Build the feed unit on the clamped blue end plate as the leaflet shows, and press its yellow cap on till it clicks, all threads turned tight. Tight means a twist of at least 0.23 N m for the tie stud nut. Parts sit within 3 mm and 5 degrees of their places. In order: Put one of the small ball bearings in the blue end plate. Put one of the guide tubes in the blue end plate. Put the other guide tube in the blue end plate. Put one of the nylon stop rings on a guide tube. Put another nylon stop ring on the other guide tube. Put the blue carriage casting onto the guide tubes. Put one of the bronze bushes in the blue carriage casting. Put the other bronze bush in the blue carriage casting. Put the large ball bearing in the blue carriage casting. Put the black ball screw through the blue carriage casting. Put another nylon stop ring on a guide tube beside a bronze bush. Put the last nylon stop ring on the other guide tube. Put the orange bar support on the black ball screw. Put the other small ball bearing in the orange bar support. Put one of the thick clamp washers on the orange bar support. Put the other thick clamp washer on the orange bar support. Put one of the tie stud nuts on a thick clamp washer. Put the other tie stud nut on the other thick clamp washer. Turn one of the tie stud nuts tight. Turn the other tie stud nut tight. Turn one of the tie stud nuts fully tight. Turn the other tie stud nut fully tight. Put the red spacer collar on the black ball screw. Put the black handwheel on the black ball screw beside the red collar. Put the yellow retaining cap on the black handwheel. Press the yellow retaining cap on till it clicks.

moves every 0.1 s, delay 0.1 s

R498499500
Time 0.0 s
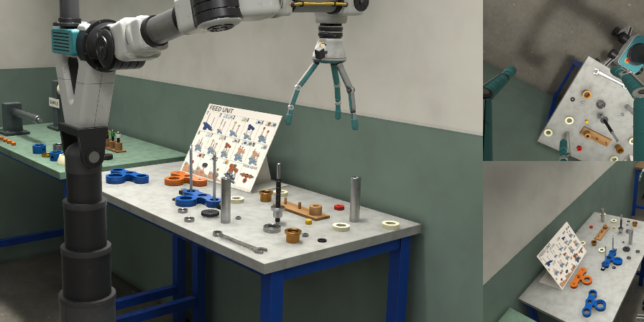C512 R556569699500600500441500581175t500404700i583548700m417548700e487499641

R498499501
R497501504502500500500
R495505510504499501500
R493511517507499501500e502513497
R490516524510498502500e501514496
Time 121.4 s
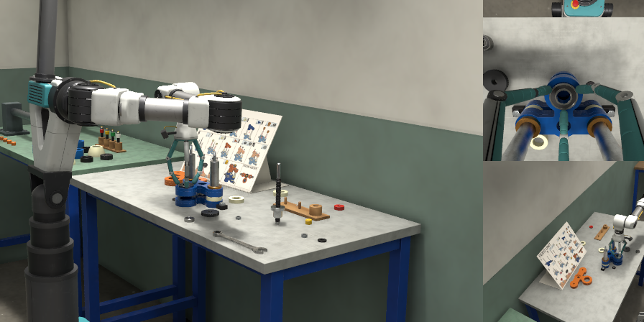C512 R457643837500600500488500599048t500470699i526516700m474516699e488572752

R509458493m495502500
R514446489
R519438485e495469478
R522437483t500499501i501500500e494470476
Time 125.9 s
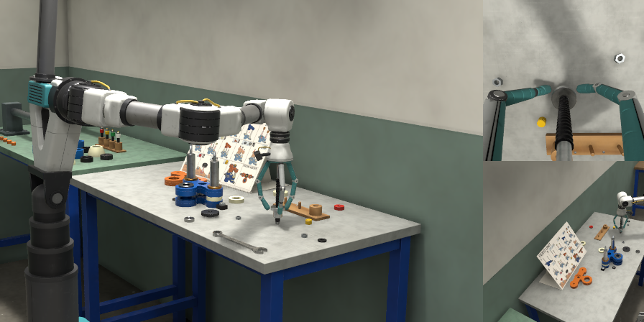C512 R531649784500600500489500599046t500471700i526515699m475514700e474573711

Rt500501500m501499500
Rt500511497i488493497m513492496
Rt500520493i475485491m525485490
Rt500520493i475485491m525485490
R499498501m525485490
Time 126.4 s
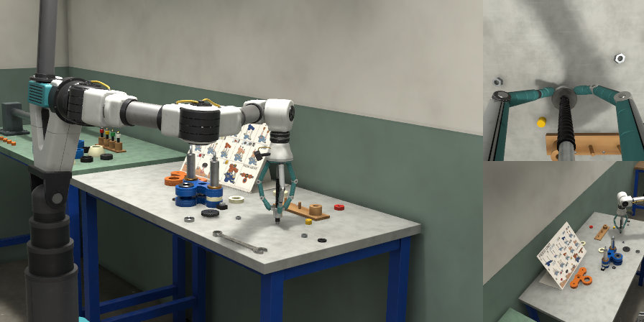C512 R531649784500600500489500599038t500476699i523514699m478513699e474573711

R499495501i474485490m526485490
R498491502t500519495i473485490m526484490
R494481505t500519494m527484489
R489470510t500522493i469482488m530482488
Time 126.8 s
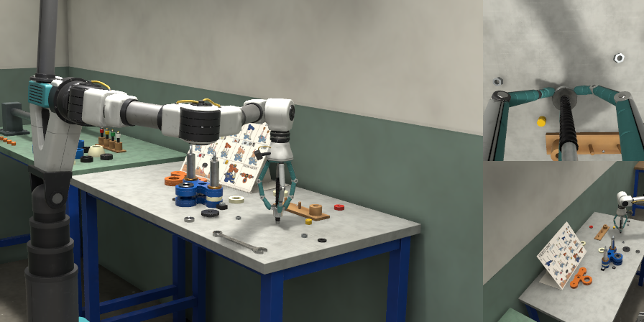C512 R531648784500600500489500599037t500477698i523514699m478513699e474573711

R479462521t500525492i466480486m534480486
R470457531i465480485m535480485e507489511
R463456538e509488515
R460456541e510487518
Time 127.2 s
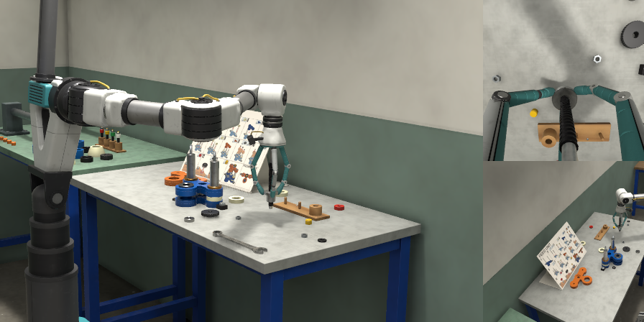C512 R524637791500600500489500599037t500477698i523513699m479513699e475571712

R459457541e511488520
R459458541e512488524
R460458541e512488525
R460458542e512484528
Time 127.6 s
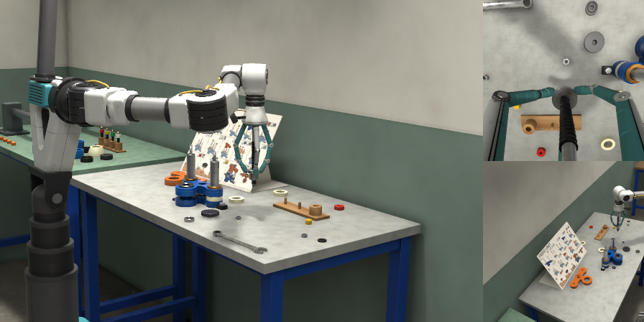C512 R513625803500600500489500599037t500477698i523513699m479513699e479566719

R460458541
R460458541
R460458541500499501500
R459458542e508473535
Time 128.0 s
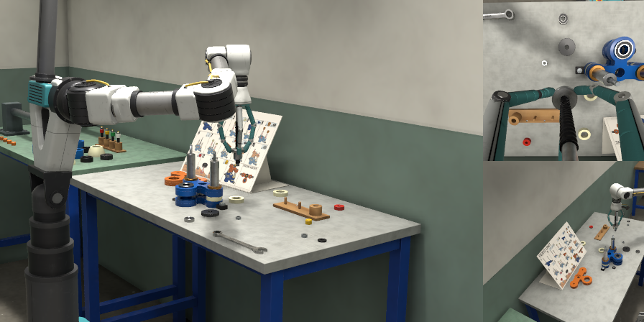C512 R498610818500600500489500599037t500477698i523513699m479513699e483560730

R458461542
R458468542i464481485
R461489539e504482534
R466511535e504495527
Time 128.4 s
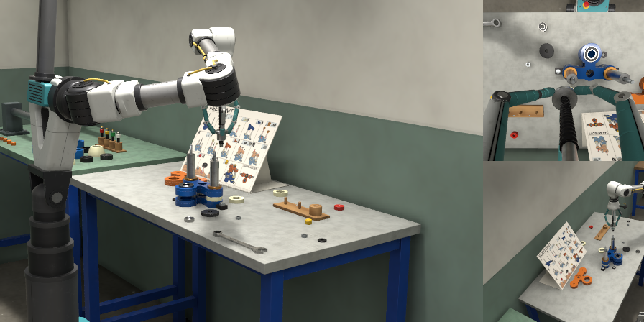C512 R485598832500600500488500599037t500477698i523514699m479513699e485552743

R472534529e504506521
R475549524
R479559520m536481484
R482562517
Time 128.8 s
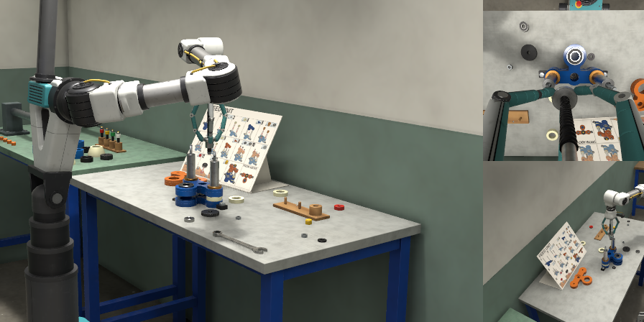C512 R476610842500600499488501599037t500477698i523514699m478513699e487551753

R485560514
R488555511
R492543507e502522502
R495530503e501515498
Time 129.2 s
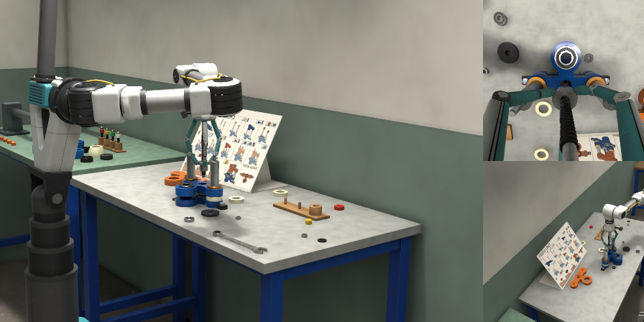C512 R471630847500600499488501599037t500477698i523514699m479513699e489561757

R497515501e500507497
hold
hold
hold
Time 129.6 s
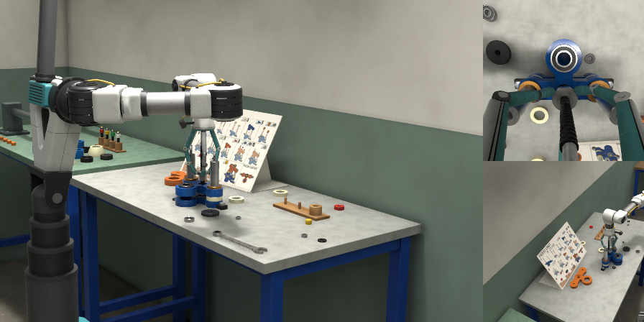C512 R471637847499600500488500599037t500477698i523514699m479513699e489565758

hold
R498502500
R498507500
R498511500t500524492i463481484m536481484
R498512500
R498511500
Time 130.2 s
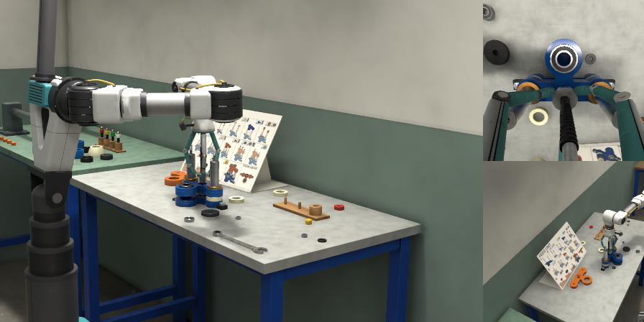C512 R471638847500600500488500599037t500477698i523514699m479513699e489566758

R498509500
R499505500
hold
hold
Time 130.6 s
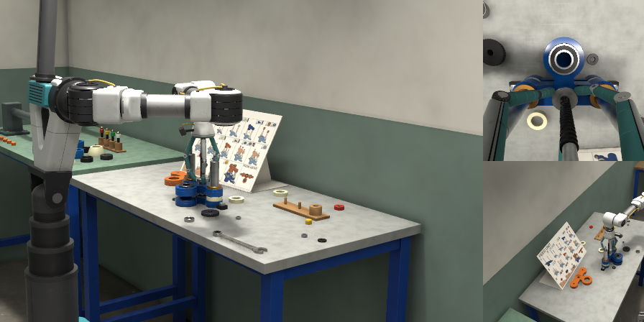C512 R470643847500600500488500599037t500477698i523514699m479513699e489568758

hold
R498500501t500518495i472485489m528486489
Rt500506498i490495497m510495497
Rt500499500i501500500m499500500
R499495500t500499500i501501500m499501500
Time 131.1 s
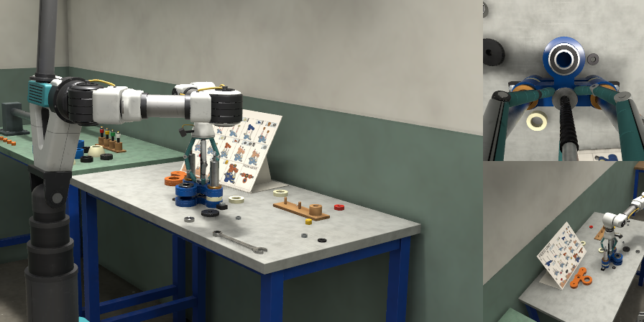C512 R470644847500600500488500599037t500477698i523514699m479513699e489569758

R499485500t500499500i501501500m499501500
R500472500500499499500t500499500i501501500m499501500
R502455500500498499500t500494500i504502500m495503500
R506441500500496500500t500488501i509505500m490505500e498470498
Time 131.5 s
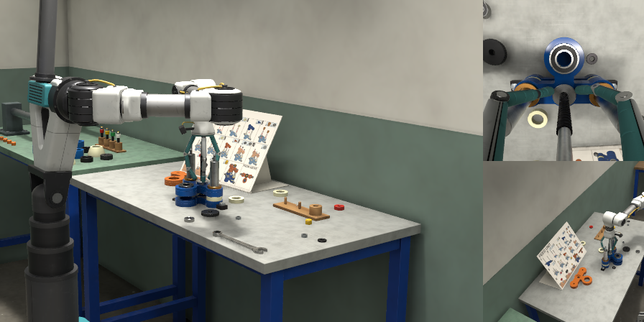C512 R471640847500600500488500599042t500475699i525515699m477515699e489567758

R509432500500495500500t500488501i508504500m491504500
R510429500500494500500
R512431501500493500500
R517437501500490500500
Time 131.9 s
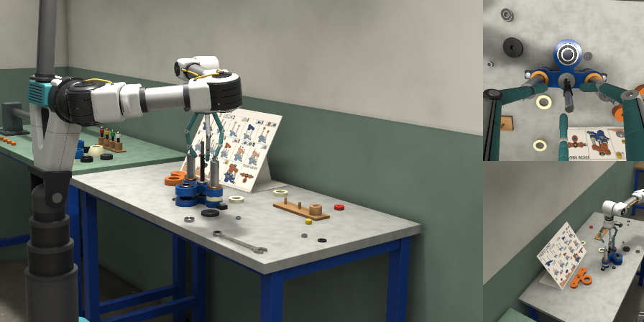C512 R474620847500600500483500598064t500462700i533520699m467519699e488557757

R526457501500486500500
R534481501499481500500
R539512501499479500500e502512497
R539536501500480499500e503521495
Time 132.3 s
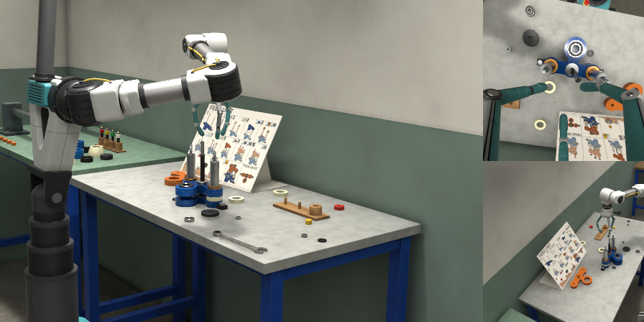C512 R481603848500600501468499595065t500461700i534520699m467519699e487551758

R531555500500484499500
R522564500500488499500
R515568500500491499500
R512568500500492499500
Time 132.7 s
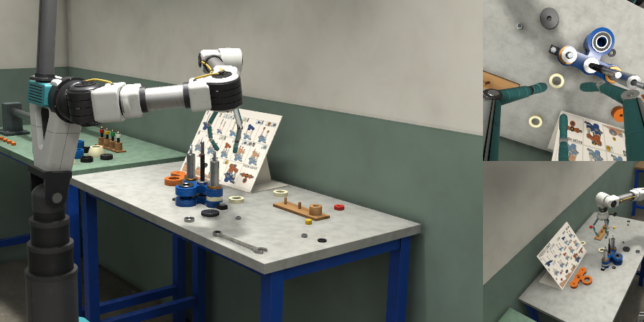C512 R493619848500600500450500586065t500461700i534520699m466519699e488559757

R511565500501493499500e501530496
R509560500501494499500e500526497
R507548500501496500500
R504533500
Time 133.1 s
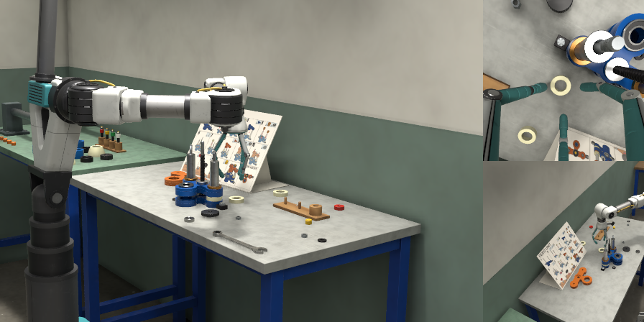C512 R498641848500600500442500582065t500461700i534520699m466519699e489570756

R501518500500499500500
R500507500500499499500
hold
hold
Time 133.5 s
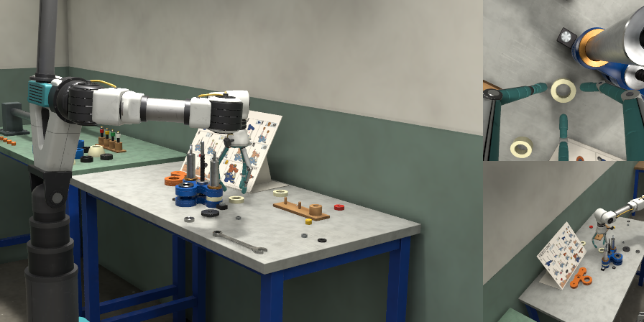C512 R499650848500600500441500581065t500461700i534520699m466519699e489574756

hold
R499508500
R499518500
R499523499
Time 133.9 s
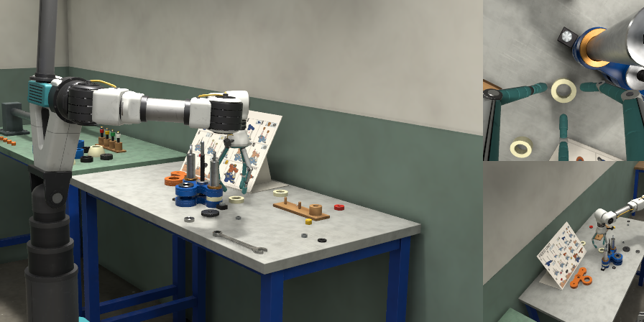C512 R499650848500600500440500580065t500461700i534520699m466519699e489574756

R499521499
R498513500
hold
hold
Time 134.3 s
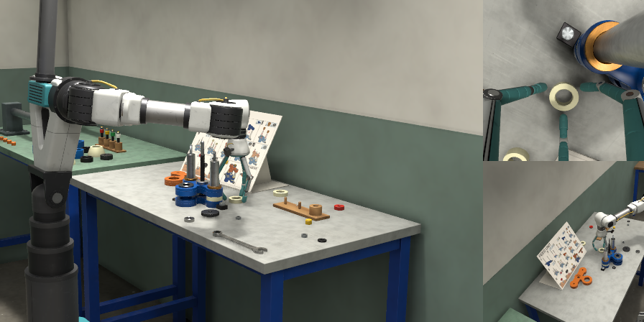C512 R499658847500600500440500580065t500461700i534520699m466519699e488578756

hold
hold
Rt500506500i495497500m505497500
Rt500511500i491494500m510494500
Rt500504499i496497499m505497499
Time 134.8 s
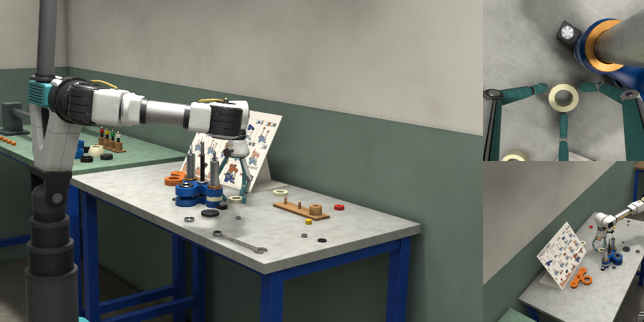C512 R499659848500600500440500580059t500465700i531518699m469518700e488578756

Rt500508498i490494498m510494498
Rt500501500i500501500m503498500
Rt500503500i496498500m504498500
Rt500507499i491495498m509495498
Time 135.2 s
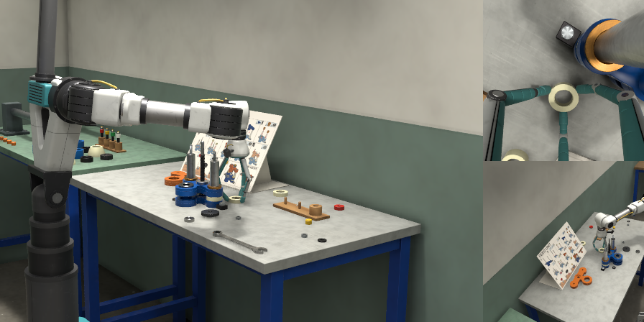C512 R499659848500600500440500580048t500469699i527516699m474515699e488578756

Rt500511497i485491496m514492496
R499492500i486492496
R499480500
R498462499t500509498
R496446498e501475496
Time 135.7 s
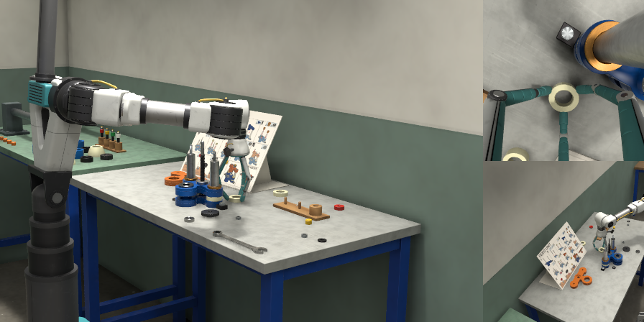C512 R499657847500600500440500580045t500471698i526515699m475515699e488577756

R493435496e501470495
R490429494e500468494
R488428492e499470494
R487427491e498470494
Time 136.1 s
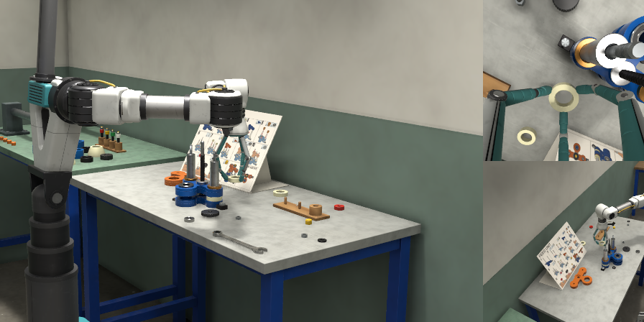C512 R498638846501600501440500580045t500471698i526515699m475515699e489568754

R486428490e497470494
R484428489e496469494
R480434487e495470492
R477443484
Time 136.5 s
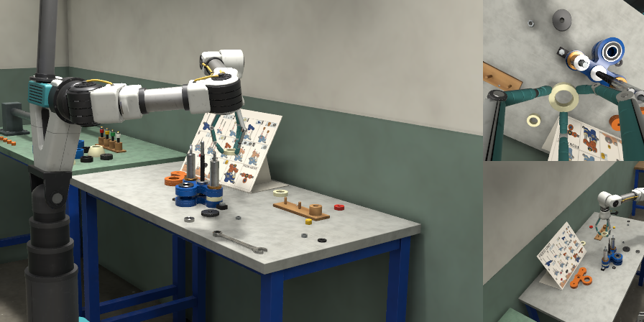C512 R494614843501600501440500580045t500471698i526515699m475515699e488558752

R474464481500499500500e494476483
R472493479e494487476
R475521481e496500475
R481542487
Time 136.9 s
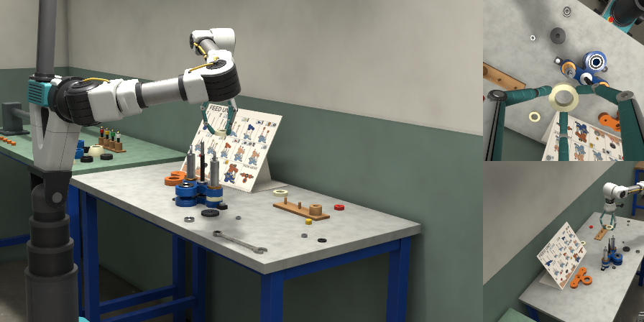C512 R486600837501600501440500580045t500471698i526515699m475515699e486549747

R489547493
R494540497499500501500
R496526499
R497513500
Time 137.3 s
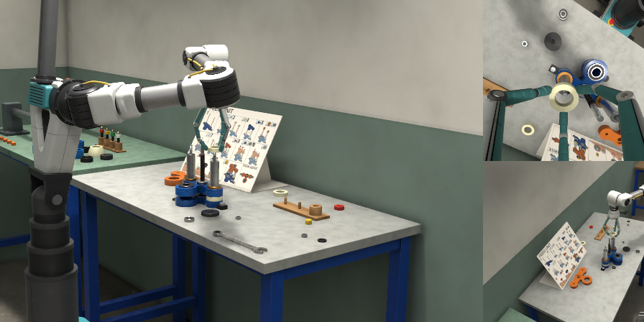C512 R482614833500600501440500580045t500471698i526515699m475515699e486554743

hold
hold
Rm514493496
hold
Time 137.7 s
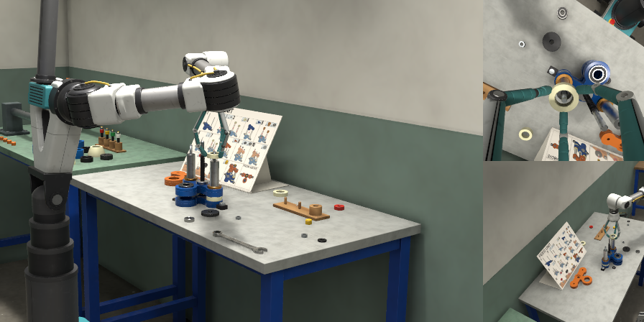C512 R481618833500600500440500580045t500471698i526515699m475515699e486556743

hold
R498504501
R498509501
R498514501
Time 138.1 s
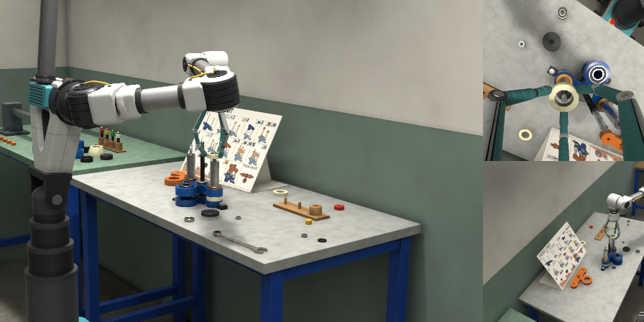C512 R481618833500600500440500580045t500471698i526515699m475515699e486556743

R498517501
R498525500
R498534500
R499540500
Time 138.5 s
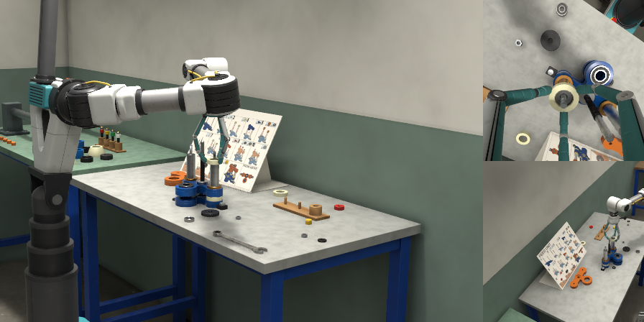C512 R481623834500600500440500580045t500471698i526515699m475515699e487559743

R499541500
R498533500
R498524500e500510496
R498513500e500505496
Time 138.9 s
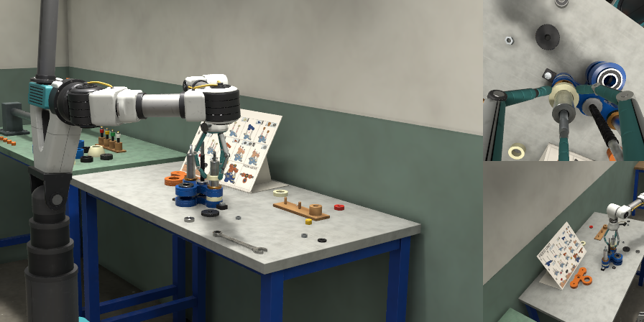C512 R481637833500600500440500580045t500471698i526515699m475515699e487566742

Re499501497
hold
hold
hold
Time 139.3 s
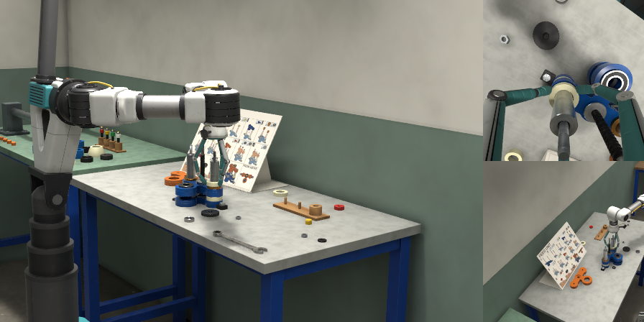C512 R481641833500600500440500580045t500471698i526515699m475515699e487566742

hold
hold
R499499500t500506499i490494497m511494497
Rt500502500i497498499m504498499
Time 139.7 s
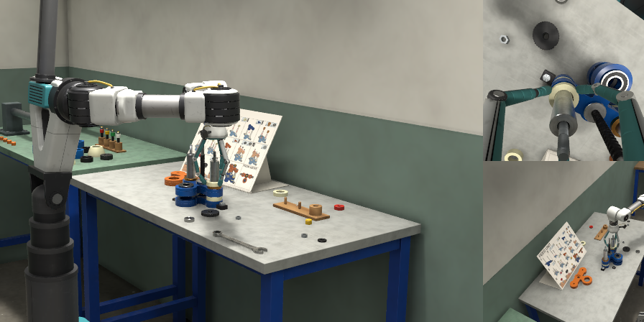C512 R481641833500600500440500580045t500471698i526515699m475515699e487566742

Rt500499500i501500500m499500500
R499496501t500499500i501501500m499501500
R499487501t500498500i501501500m498501500
R500474502t500498500i502501500m498501500
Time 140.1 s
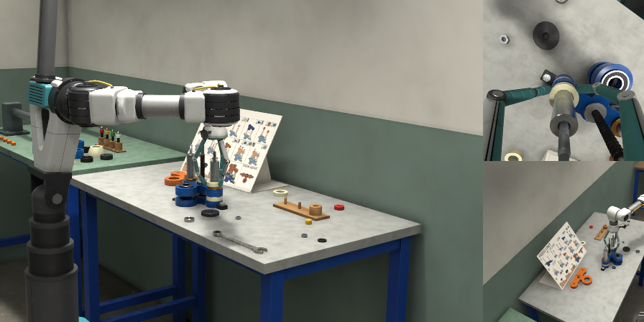C512 R481641833500600500440500580049t500469699i528516699m474516699e487566742

R503457503500501500500t500495500i504503500m494503500
R506444505t500493500i506503500m493504500
R509436508500502500500e499472507
R512437510500502500500m497501500
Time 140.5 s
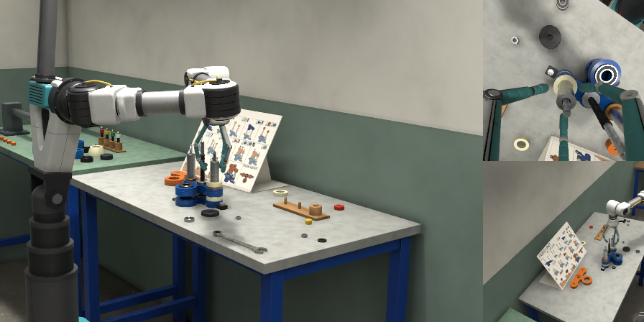C512 R483627835500600500441500580062t500463699i532519699m468519699e487562743

R517449513500503500500
R523465517500505500500
R531491522500506500500
R538513527500507499500
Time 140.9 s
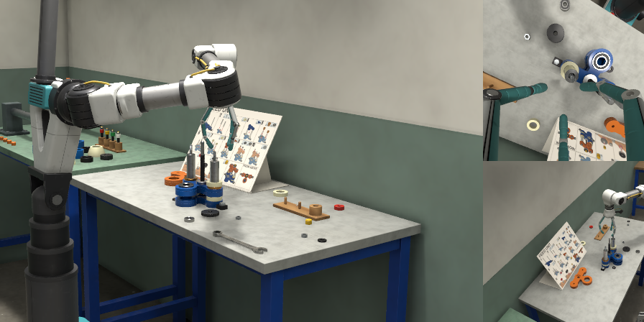C512 R489611839500600501444499583065t500462699i534519699m466520699e487554748

R543530530500508499500e505513529
R545537531500509499500e504514530
R546538531500509499500
R546538531500508499500
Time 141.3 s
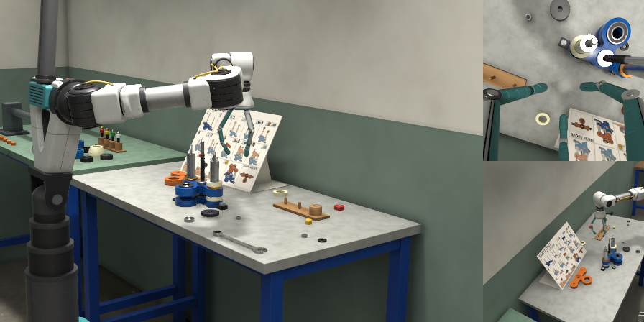C512 R504620849499600500452500588065t500462699i534519699m466519699e488556757

R546538531500508499500
R545539531501508499500
R545539531501509499500
R545538531501509498500
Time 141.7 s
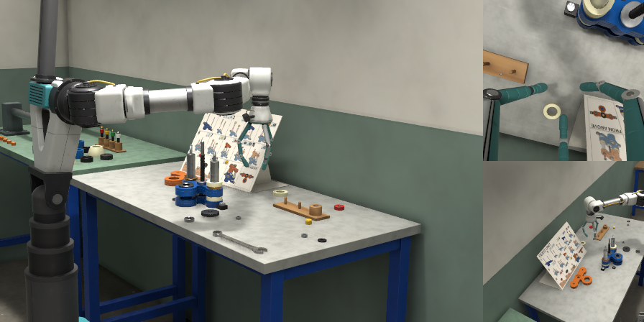C512 R520634860499600500460500592065t500462699i534519699m466519699e488563771

R542536529500508498500e490518553
R538533526500507498500
R528527520500505499500
R519519514501504499500
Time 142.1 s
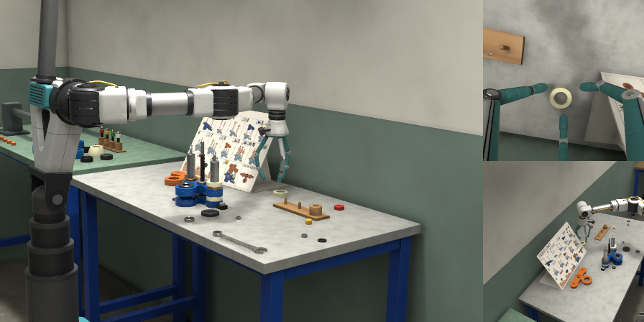C512 R532645868499600500468500595065t500462699i534519699m466519699e486569788

R509511507
hold
hold
R498499500500500499500
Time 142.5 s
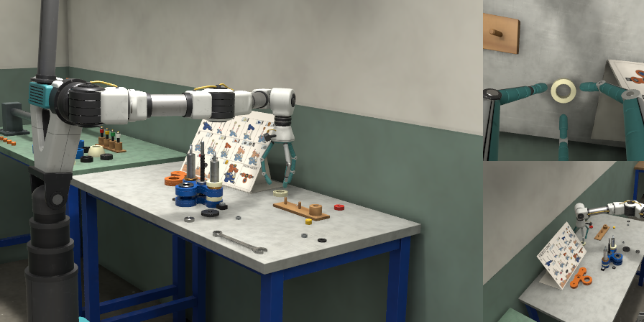C512 R538650872500600500472499596065t500462699i534519699m466519699e483572797

hold
hold
R499508500
R499517499
